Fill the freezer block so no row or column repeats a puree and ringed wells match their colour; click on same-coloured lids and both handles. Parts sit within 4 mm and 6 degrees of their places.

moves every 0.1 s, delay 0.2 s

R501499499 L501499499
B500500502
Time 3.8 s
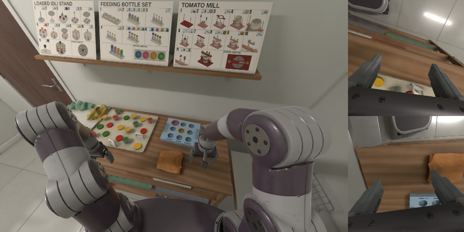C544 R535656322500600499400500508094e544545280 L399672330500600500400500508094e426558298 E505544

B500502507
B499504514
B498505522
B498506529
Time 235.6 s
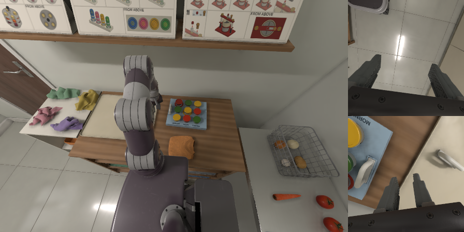C557 R466684375500600500420500441029e469569336 L399668128500600500494500400094e431555155 E414557

R479499488499481500500
R479500488499482500500
R478501488500482501500
R478501488500482501500
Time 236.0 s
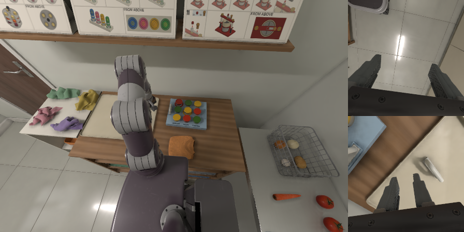C557 R458684371501600500436500423029e464568334 L399668128500600500494500400094e431555155 E414557

R479502488500482500500
R479504488500482500500
R480507489500483500500
R482510490500485501500
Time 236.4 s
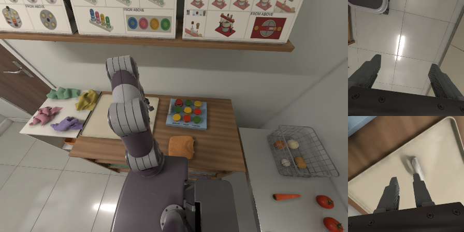C557 R448686365501600500462501407029e457568331 L399668128500600500494500400094e431555155 E414557

R487512493500489501500
R493513496500493500500
R497510498
R499504499500499501500
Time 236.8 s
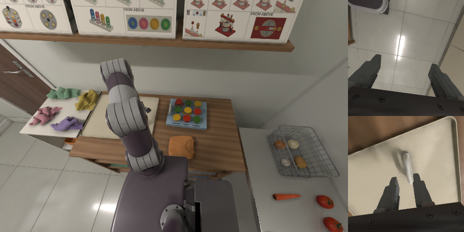C557 R442691362501600500479500402029e453572332 L399668128501600500494500400094e431555155 E414557

hold
hold
R501501499500500500500
R501509498
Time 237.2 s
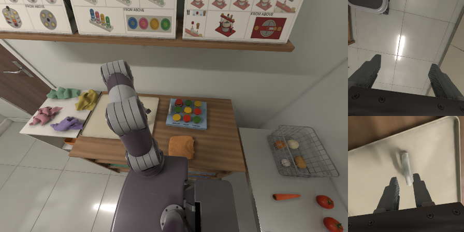C557 R441692362500600500480500402029e453573332 L399668128501600500494500400094e431555155 E414557

R501518496
R501521497
R500519499
R500512500
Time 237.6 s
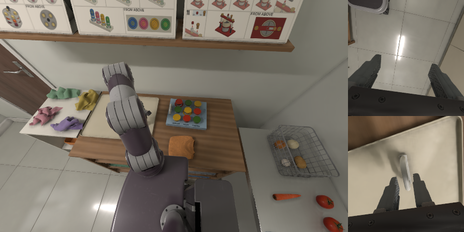C557 R442697361500600500480500402029e452576334 L399668128501600500494500400094e431555155 E414557

R501505500500500500470
hold
hold
hold
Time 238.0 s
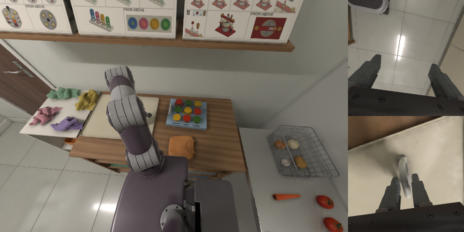C557 R442702361500600500480500402011e451580336 L399668128501600500494500400094e431555155 E414557

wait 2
R501485499
R503470500
R512459501500504500500
R523457503500508500500
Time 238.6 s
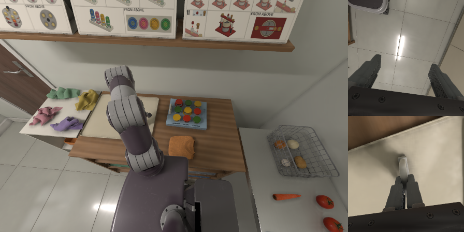C557 R442700361500600500480500402010e451578335 L399668128501600500494500400094e431555155 E414557

R536462505500513500500
R545471507499516500500
R550481507499518499500
R551488507499518499500
